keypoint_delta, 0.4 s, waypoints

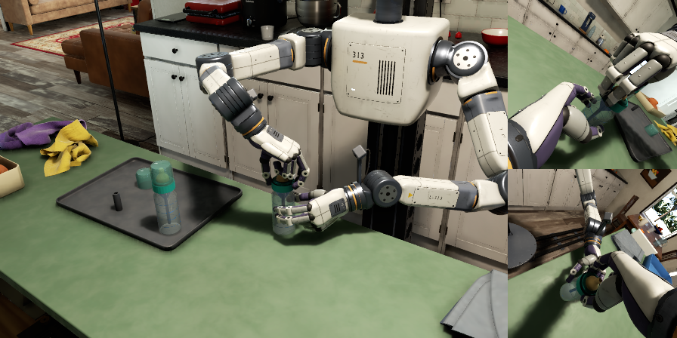R 39 551 972, 0 100 0, 98 0 -22, 45, tips 15 16 124, 24 76 125, 6 75 125, -10 41 63, -21 40 58. L 43 617 971, -85 26 46, 47 0 88, 47, tips 15 -17 124, 24 -78 126, 6 -78 126, -10 -43 56, -22 -41 51. Base. Camera 686, -2 47 88, 100 5 0

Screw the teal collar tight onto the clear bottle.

R500500499533500525468500476t502525495i499486498m500487497r500500495l500500496 L500500500493500487507500513t502468491i498517497m500518495r500500500l500500500 B500500500
